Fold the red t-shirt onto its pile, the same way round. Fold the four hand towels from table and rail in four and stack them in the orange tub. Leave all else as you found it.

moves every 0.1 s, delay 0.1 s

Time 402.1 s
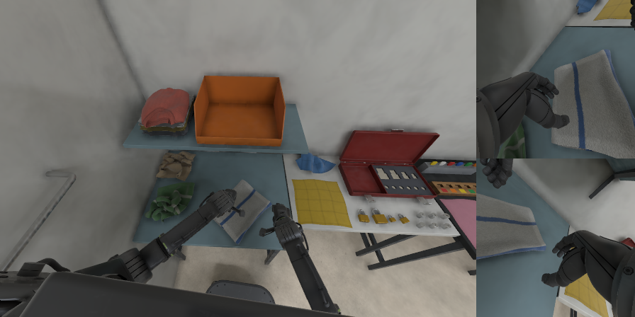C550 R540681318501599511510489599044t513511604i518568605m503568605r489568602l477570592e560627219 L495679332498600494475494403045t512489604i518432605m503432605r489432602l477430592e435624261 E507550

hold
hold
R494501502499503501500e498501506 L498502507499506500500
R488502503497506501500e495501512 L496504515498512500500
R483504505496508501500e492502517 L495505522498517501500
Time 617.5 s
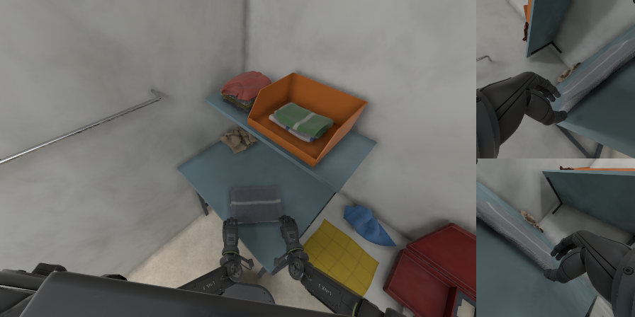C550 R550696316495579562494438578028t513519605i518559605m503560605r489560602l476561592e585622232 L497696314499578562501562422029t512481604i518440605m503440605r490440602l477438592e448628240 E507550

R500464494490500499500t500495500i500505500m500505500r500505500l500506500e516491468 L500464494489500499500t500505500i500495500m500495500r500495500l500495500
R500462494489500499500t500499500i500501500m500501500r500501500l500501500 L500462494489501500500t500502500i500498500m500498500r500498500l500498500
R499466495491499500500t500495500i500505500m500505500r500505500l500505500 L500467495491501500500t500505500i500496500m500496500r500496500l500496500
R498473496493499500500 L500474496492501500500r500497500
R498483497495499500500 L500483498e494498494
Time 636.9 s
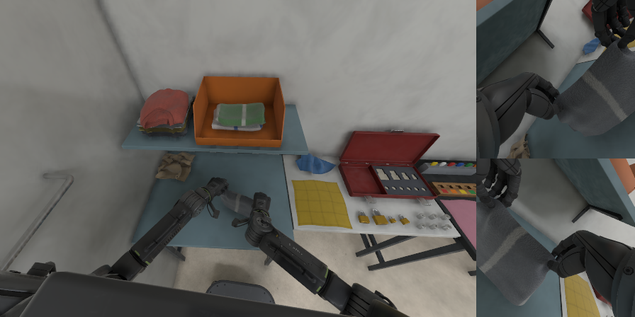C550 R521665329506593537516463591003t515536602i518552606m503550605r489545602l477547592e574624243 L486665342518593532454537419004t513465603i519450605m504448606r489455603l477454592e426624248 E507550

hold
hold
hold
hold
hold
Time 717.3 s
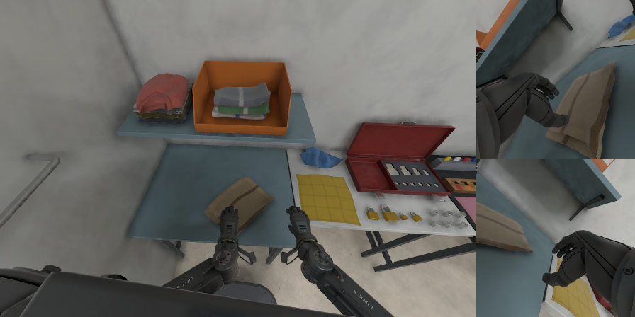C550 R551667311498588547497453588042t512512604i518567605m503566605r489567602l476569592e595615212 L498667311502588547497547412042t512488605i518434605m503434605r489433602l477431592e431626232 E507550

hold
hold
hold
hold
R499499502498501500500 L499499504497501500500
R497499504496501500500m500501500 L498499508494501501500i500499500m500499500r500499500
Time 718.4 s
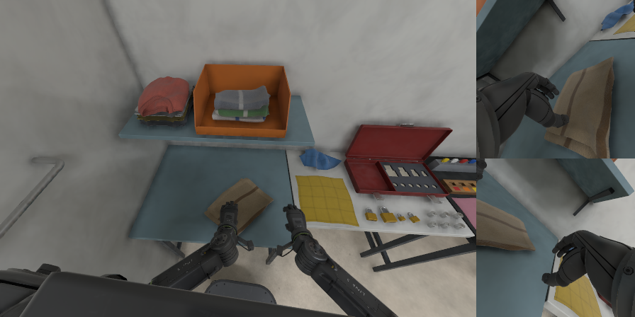C550 R548669314500593536501464593043t513512604i518567605m503567605r489568602l476570592e594616219 L497669318501596529492529405043t512488605i518433605m503433605r489433602l477430592e432626241 E507550

R487499509487503500500t500499500m500501500 L498498525481505501500r500499500l500499500
R487499509487503500500 L497498525481505501500
R486500509488503500500 L497498525482506501500
R485500508490505501500 L497498525485509502500
R483501508491507501500 L497499525489512502500
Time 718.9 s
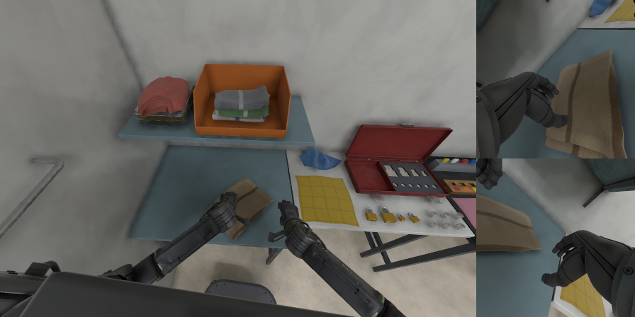C550 R544669317501598520506480598044t513511604i518567605m503568605r489568602l476570592e591619228 L496669327500600504484504401044t512489605i518432605m503432605r489432602l476429592e432625255 E507550

R481502506493508501500 L496501525493515501500
R481503506494509501500 L495502525496517501500
R485502503496507501500 L496501519
L498500511499507500500
hold
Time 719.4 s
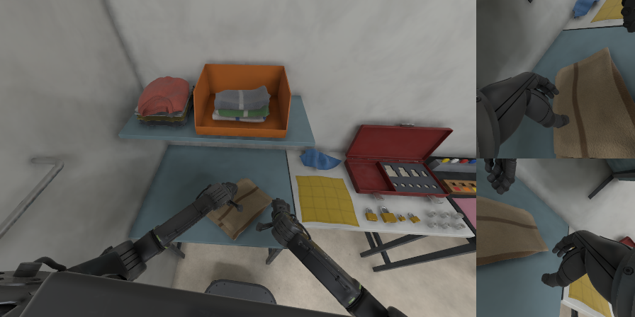C550 R537670319501599512516488598044t513511604i518567605m503568605r489568602l476570592e582623232 L495670335499600497467497406044t512489605i518432605m503432605r489432602l476429592e430621265 E507550

hold
hold
hold
R493503502498503500500e492502508 L498503507500506500500
R486506505496506500500 L496506515499512501500
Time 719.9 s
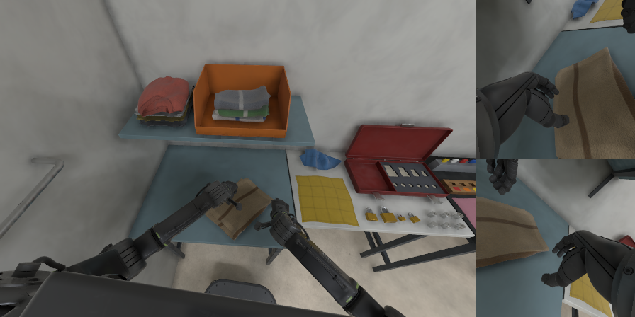C550 R537671319501599511517489598044t513511604i518567605m503568605r489568602l476570592e581623233 L495670336499600497464497407044t512489605i518432605m503432605r489432602l476429592e430621267 E507550

R480508506495509501500 L495508521498517501500
R478509507495510501500 L494509523498519501500
R477510507495511501500 L494510522498519500500
R478512506495512501500i500501500r500501500l501501500 L494511519499519500500t501501500i500499500
R478514506496513501500 L494514516501519499500
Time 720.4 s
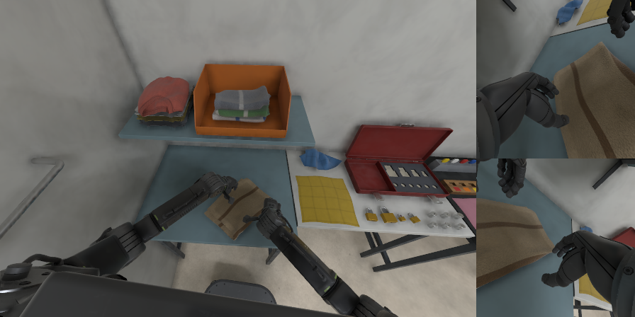C550 R529675322501600504530496595045t513511604i518568605m503568605r489568602l477570592e569626238 L493675344496600495442494418044t512489605i518432605m503432605r489432602l476429592e428616276 E507550

R478517506497514501500 L494518514502519498500
R479521506498514501500 L494522512503519497500
R479524506498514501500t500499500 L494524512503518497500m500499500r500499500
R482523505499512501500 L495523509503515497500
R485519503499510500500 L496519506502512498500
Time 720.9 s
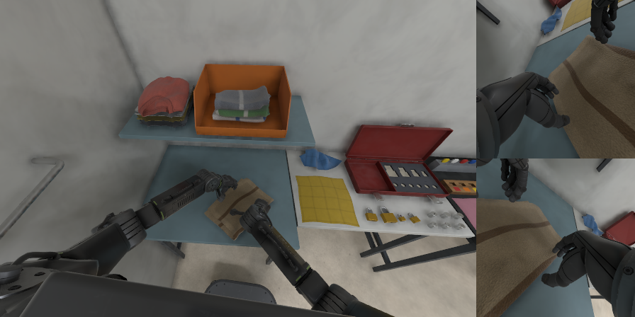C550 R521683324500600500546500589045t513510604i518568605m503568605r489569602l477571592e558627242 L491682349498600498425497434046t513490605i518432605m503432605r489431602l476429592e429613282 E507550

R491512501 L497512503
R496505500500503500500 L499505502501504499500
hold
R500500499
hold
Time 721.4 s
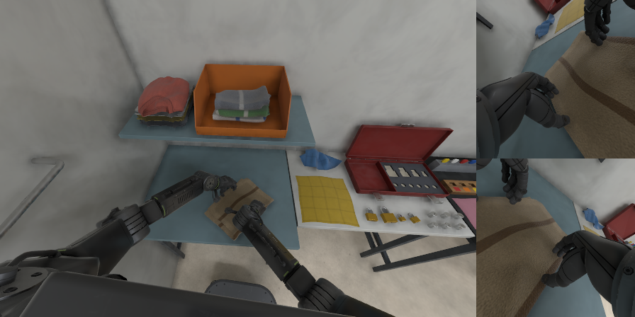C550 R518687325500600500552500585046t513510604i518568605m503568605r489569602l477571592e551626245 L490686351500600500419500441046t513490605i518432605m503431605r489431602l476429592e431611285 E507550

hold
hold
hold
R501499499 L501499498
R502499499 L502499498
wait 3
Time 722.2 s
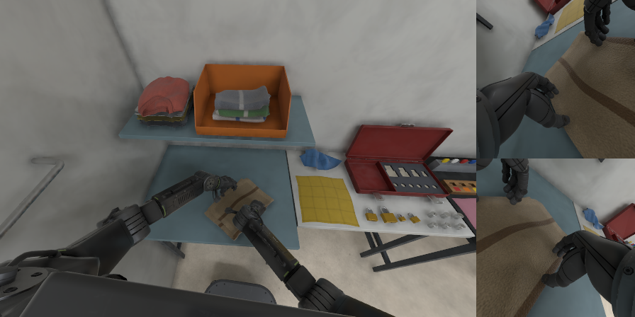C550 R518687325500600500552500585046t513510604i518568605m503568605r489569602l477571592e551626245 L491687351500600500419500441046t513490605i518432605m503431605r489431602l476429592e431611285 E507550

hold
R500502499 L501502498
R500504499500499500500 L502504497501501500500
R499506499 L503506496501502501500
R499507499 L502507496
R499505499500499501500
L501502498500501500500
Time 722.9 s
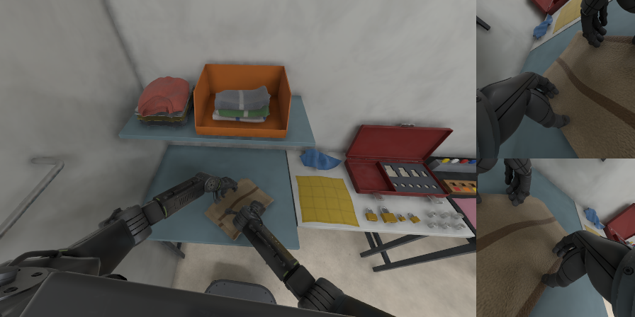C550 R518688325500600500552500586046t513510604i518568605m503568605r489569602l477571592e550626245 L491688350500600500419500442046t513490605i518432605m503431605r489431602l476429592e432612284 E507550

hold
hold
hold
hold
R501500499 L501500499
R501501499 L501501499
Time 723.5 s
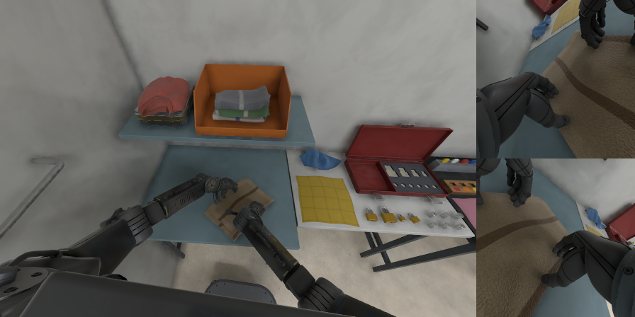C550 R518689325500600500551501586046t513510604i518568605m503568605r489569602l477571592e551626245 L491689350500600500418500443046t513490605i518432605m503431605r489431602l476429592e432612285 E507550

L500502499
R501501499 L500503499
R500501499 L500503499
L501503499
R500501500
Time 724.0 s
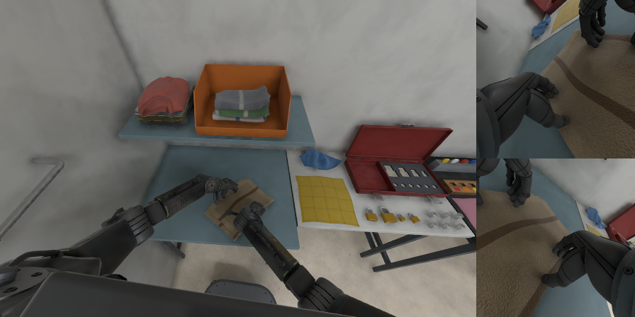C550 R518690325500600500551501586046t513510604i518568605m503568605r489569602l477571592e551626245 L491690350500600500418500443046t513490605i518432605m503431605r489431602l476429592e433612285 E507550

L500501499t499500500
R501502500m500501500 L500501499m500500501
hold
Rt500504500i500498500m500499500r500495500l500496500 L500502499t500497499i500502500r500505500l500505500
R500501499t501511499i500495500m500498500r500494500l500494500 Lt500489499i500506500m500502500r500506500l500506500
R500502499t501518498i500491500m500496500 Lt501482497i500509499m500504499
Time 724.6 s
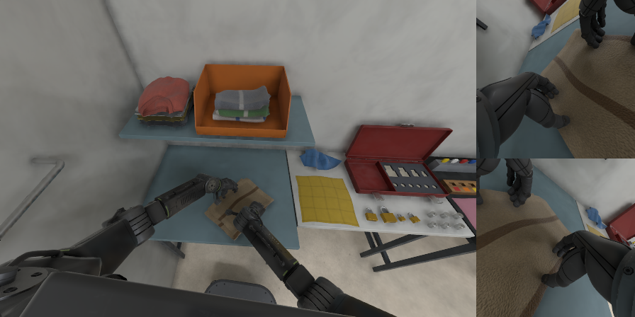C550 R518690325500600500551500586044t513511604i518568605m503568605r489567602l477569592e550626246 L491690351500600501418500443045t513490604i518432605m503432605r489433602l476432592e433612285 E507550

Rt501519497i500490499m500495500r500497500l500496500 Lt501482497i500510499m500505499r500504500l500503500
Rt500511498m500495500r500496500l500496500 L500502498t501489498m500505499r500505500l500504500
R501502499t500503500m500495500r500494500l500495500 Lt500498500m500504500r500506500l501505500
Rt500498501m500496500r500494500l500494500 L499502498t500503501l501505500
Rt500496501i500498500 Lt500504502m500502501r500504500l500504500
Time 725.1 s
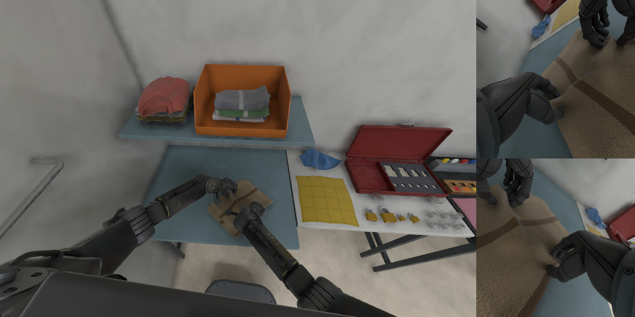C550 R518690325500600500551500586022t513527603i518559605m503563605r489559602l477561592e550626246 L492690350500600501418501443021t513473602i518441604m503438604r489441603l477439592e433612285 E507550

R500503498500500500500r500497500l500497500 Lt500504502i500501501l500503500
Rt499496501 L499503499t500504502
R500502498i500500501 Lr501502500l500502500
Rt499496501 L499503498i500501500m500502500r500503500l500503500
Rt500496501i500501500r500501500 Lm500501500r500502500l500501500
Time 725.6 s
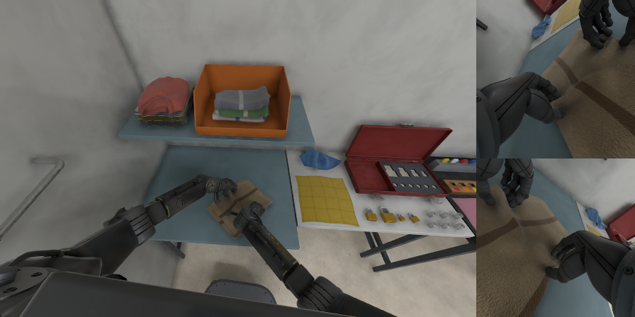C550 R518691326500600500551500586024t513524603i518559605m503561605r489555602l477557592e550626246 L492690351500600501418501443022t513476604i518442605m503440605r489445603l477444592e434612285 E507550

Rt500494501i500502500m500501501r500504500l500504500 L498502498t499506500i500497500m500499500r500497500l500496500
Rt500492501i500505500m500503501r500508500l500508500 Lt499509500i500494500m500496500r500491500l500490500
Rt500492501r500509500l500509500 Lt499510501i500493501m500495501r500490499l500490500
Rt500492500i500506500m500504500r500506500 Lt500510501i500493501
Rt500492500 Lt500508501m500496501
R501503499i499504500 Lt500507501i499495500
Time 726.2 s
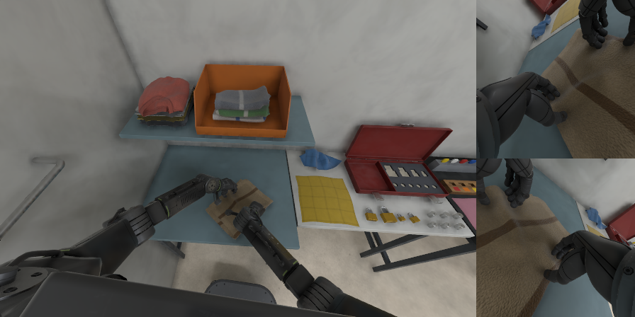C550 R518690326500600500551500586033t513517604i518563605m503563605r489564602l477566592e550626246 L492690351500600501418501443034t512484604i518437606m503437605r489436602l477434592e434612285 E507550

Rt500494501m500502501 L500503499t500506500
Rt500495501i499503501m500502501 Li499496499
L500502499t501504500i500497500
Rt500502500i501500500m500501500r500496500l500496500 Lt501497500i500501500m501500500r500505500l500504500
Rt501510499i500495499m500498500r500495500l500495500 Lt501489499i500506500m500502500l500505500
Rt501517497i500492499m500496500 Lt501482497i500509499m500504499
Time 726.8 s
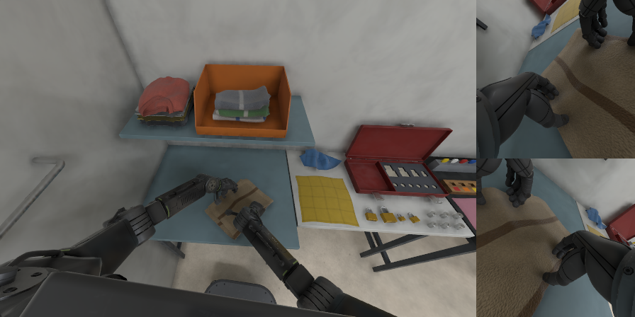C550 R518691326500600500551500586038t512514604i517565606m503564605r489564602l477566592e550626246 L492690351500600501418500443040t512488604i517435605m503435605r489436602l477434592e434612286 E507550

Rt502519496i500491499m500496500l500497500 Lt501481496i500510498m500505499r500502500
Rt501515496i500491498m500495499r500497500l500497500 Lt501485496i500509498m500506499r500503500l500503500
Ri500492499m500495500r500496500l500496500 L499502498t501491498i500507499m500505500r500504500l500504500
Rt500507499i500493499m500495500r500495500l500496500 L499502498t501494499i500506499m500504500r500505500l500504500
Ri500494499m500495500l500496500 Li500506499m500504500r500504500l500504500
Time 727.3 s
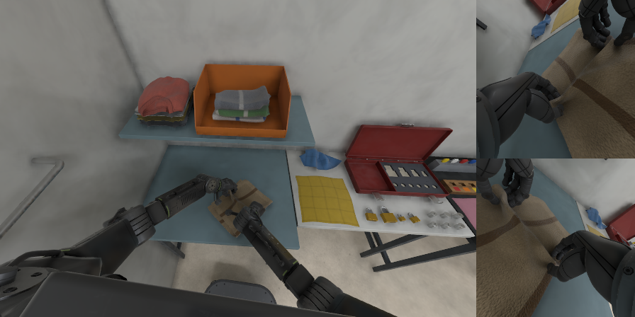C550 R518691325500600500551500586014t514532601i518556604m503559604r489558602l477560592e550626246 L492691351500600501418500443014t514469601i518444604m503441604r489442602l477440592e434612285 E507550

Rt500501501i500497500r500497500l500497500 Lt500499500i500504500m500503500r500504500l500504500
Rt500498501r500497500l500496500 Lt499502501i500502500
Rt499497501l500498500 L499503499i500503500r500503500l500503500
R500503498t499494502i500501500m500499500r500501500l500501500 Lt499503501i500502500
Rt499493503i500502501m500501501r500501500 Lt500498500i500504500m500502501
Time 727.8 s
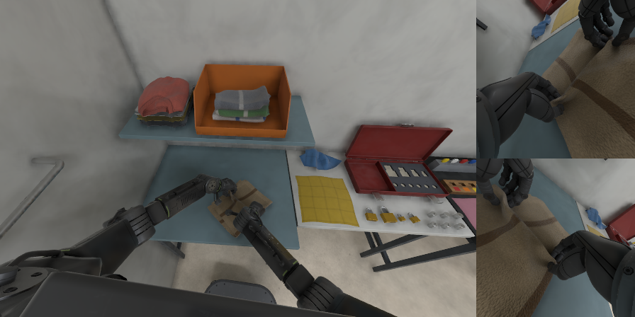C550 R518691326500600500551500586010t514532602i518554605m503556604r489552602l477554592e550626246 L492691351500600501418501443012t514469602i518446604m503444604r489447602l476446592e434612285 E507550

Rt499499501i500499500m500500501r500499500l500499500 L498502498t500491498i500507499m500504500r500502500
Rt500505499i499496500m500498500 Lt500490497
Rt500508498i499495499m500497500l500497500 Lt500492498m500504499r501503500l501502500
R501502498t501511496i499493498m500496499r500498500 Lt500492497i499508498m500504499r501503500l501503500
Rt501510496i500492498m501495499l500498500 L499503498
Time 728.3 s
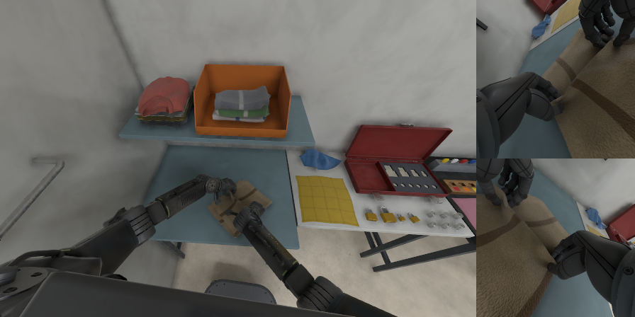C550 R518691326500600501551500586008t513534602i517553605m503556605r489552602l477553592e550626246 L492690351500600501418501443008t514467602i518447605m503446604r489448602l477448592e434612285 E507550

R501503498t501509496i500492498r500498500 Lt500491496m500504499r500503500
Lt500490496i500509497m500504499
Rm500496499 Lm500504499
Rt500507497r500499500l500499500
Lm500504499l500501500
R500502498 Lr500502499
Rt501508497 Lt500490496
Ri499492497 Lm500504499
R500503498
Rm500497499r500499500
Ri500492498
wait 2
Rl500499500
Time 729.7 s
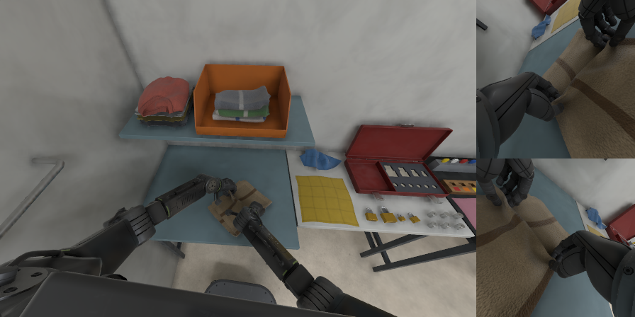C550 R518691326500600501551500586002t514537601i518551605m504553604r489548602l476551592e550626246 L492691351500600501418501443007t514467602i518448605m503448605r489451602l477451592e434612285 E507550

R500502498
hold
Rm500497499
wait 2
R500497498i500491497 L498497498
R500491497500500499500 L498491498
R501482497 L498482498500499500500m500504499
R501473498501500499500t500508497m500498500 L499473498501499499500t500489496r500502500
R501468498503499498500r500499500 L499467497502498497500
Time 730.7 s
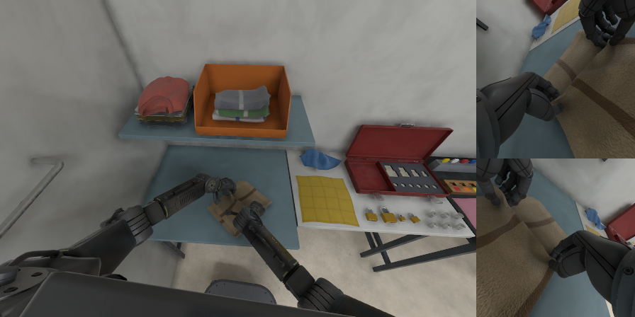C550 R518687325500600500551499586001t514537601i518551605m504551603r489548602l476550592e551626244 L491687350500600501418500442006t514467602i518448605m503448605r489451602l477451592e430612284 E507550

R501465498505497497500t500509497m500498500 L499464496503497495500i499509497l500501500
R501465498507496496500l500499500 L497464495504495494500
R501465499508495496500i499491497 L497464494505494493500
R502467499509494495500t500509496m500497499r500499500 L496467493506493493500
R502471499508493496500l501499500e514500497 L496470493506493493500m500504498
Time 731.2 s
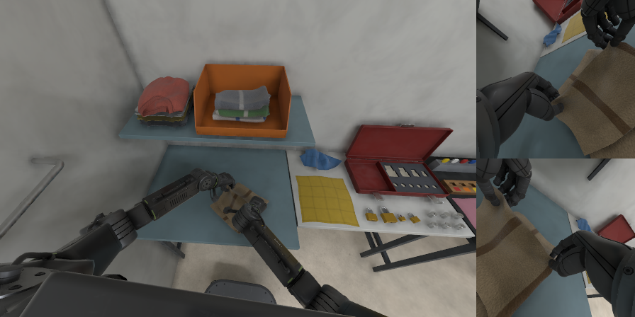C550 R518675325504600507547492588000t514538602i518551605m503551604r489547602l476549592e553627242 L491675349506600505421508439006t514466602i518448605m503448605r489452603l477452592e422611280 E507550

R502479499506495497500i499490497 L497479494505495494500
hold
hold
hold
hold
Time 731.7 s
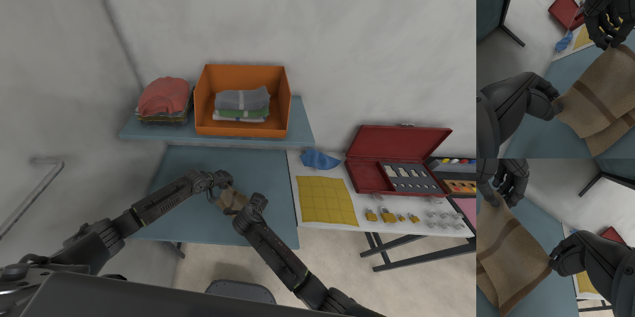C550 R519667325507599515542483589000t514538602i518551605m503550604r489546602l477548592e557627241 L490667348512599511426517435006t514466602i518448605m503448605r489452603l477452592e417612275 E507550

Rt500510496r500499500
Rl500499500
R501499499501499500500m500497499 L501498499500499500500
R502492500503495499500i499489497 L501492497502496498500
R504485501506491498500 L500485494505492496500
R505481502509489498500i499489496 L499481491507489495500
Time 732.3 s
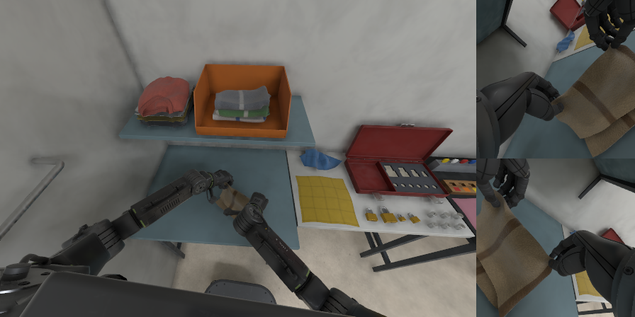C550 R519665326507598518538481591000t514538602i518551606m503550604r489545602l477547592e559627240 L490665347514598513429519433006t514466602i518448605m503448605r489452603l477452592e417613273 E507550

R505481503510488498500t500511495i499489496m501497499r500499500l500499500 L497480490508487494500
R505481504510488498500 L497481490508487494500
R505482505509488497500 L496482490508487494500
R505482506509487497500 L496483491508487494500
R504482506509487497500 L496483491508487494500
